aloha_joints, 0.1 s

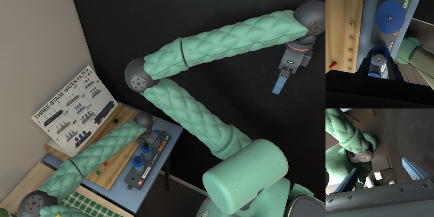R joints 124 -11 23 125 14 110 27, 102 -365 1523, 0 0 -100, 0 -100 0, 110. L joints 99 13 -95 116 -84 83 -163, 543 -167 1014, 0 0 -100, -100 -9 0, 38. Torso joints 652. Base. Camera 133 316 2059, 34 -54 -77, -86 -51 -2
[1.730, 0.224, -1.667, 2.019, -1.468, 1.451, -2.843, 0.35, 2.167, -0.200, 0.400, 2.187, 0.238, 1.924, 0.470, 1.00, 0.652, 0.000, 0.000, 0.000]

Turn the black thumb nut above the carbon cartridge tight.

[1.735, 0.223, -1.674, 2.017, -1.465, 1.444, -2.630, 0.35, 2.165, -0.200, 0.400, 2.189, 0.238, 1.923, 0.471, 1.00, 0.653, 0.000, 0.000, 0.000]
